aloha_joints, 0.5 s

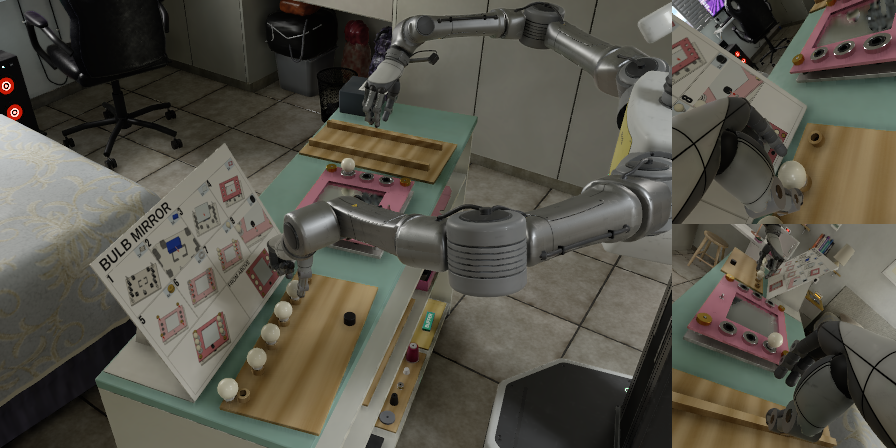R joints 71 68 -62 91 122 -55 -44, 696 -250 947, 6 16 -98, 30 94 17, 36, tips 14 25 134, 26 77 136, 6 76 135, -11 44 71. L joints 83 79 -95 103 100 -32 -3, 677 354 880, 0 0 -100, -77 64 0, 27, tips 14 -21 134, 16 -80 135, 7 -47 80, -11 -43 71. Torso joints 631. Base. Camera 242 1255 1740, 29 -76 -59, -93 -36 -1
[1.442, 1.379, -1.653, 1.799, 1.741, -0.551, -0.058, 0.26, 0.014, -0.021, 0.134, 0.016, -0.080, 0.135, 0.007, -0.047, 0.080, -0.011, -0.043, 0.071, 1.240, 1.184, -1.079, 1.581, 2.128, -0.963, -0.769, 0.35, 0.014, 0.025, 0.134, 0.026, 0.077, 0.136, 0.006, 0.076, 0.135, -0.011, 0.044, 0.071, 0.631, 0.000, 0.000, 0.000]

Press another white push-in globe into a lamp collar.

[1.427, 1.373, -1.657, 1.796, 1.726, -0.536, -0.053, 0.03, 0.015, -0.030, 0.134, 0.016, -0.070, 0.136, 0.007, -0.047, 0.080, -0.011, -0.043, 0.071, 1.240, 1.185, -1.079, 1.581, 2.128, -0.963, -0.769, 0.35, 0.014, 0.024, 0.134, 0.026, 0.077, 0.136, 0.006, 0.077, 0.136, -0.011, 0.044, 0.071, 0.632, 0.000, 0.000, 0.000]
